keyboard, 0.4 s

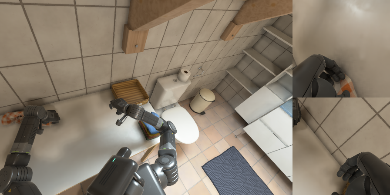R -17 801 510, -15 96 23, -74 -26 61, 32, tips 15 23 124, 21 71 126, 4 71 125, -13 72 122, -28 74 109. L -427 969 459, -50 86 8, -78 -40 -47, 26, tips 16 -31 122, 21 -70 124, 4 -74 124, -13 -71 122, -28 -74 109. Base. Camera 994, 18 76 62, 97 -23 0

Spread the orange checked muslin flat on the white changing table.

R> x1 L> d2 f3 w2 i2 e2 l3 x11 thumb 0 -3 -1 index 0 5 0 middle 0 4 0 ring 0 4 0 little 0 4 0
